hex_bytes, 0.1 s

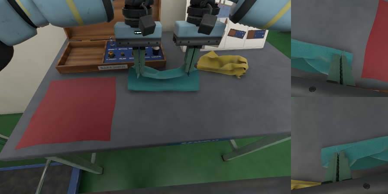R 133 247 300, 1 98 -19, -100 0 -3, 2. L -17 247 294, 0 98 -20, -100 0 -2, 2. Base. Head -4 53. Camera 356, 0 80 60, 100 0 0

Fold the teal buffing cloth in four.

75780284680883D7FEF9F75B7F88477FD827800FBE800800800800800
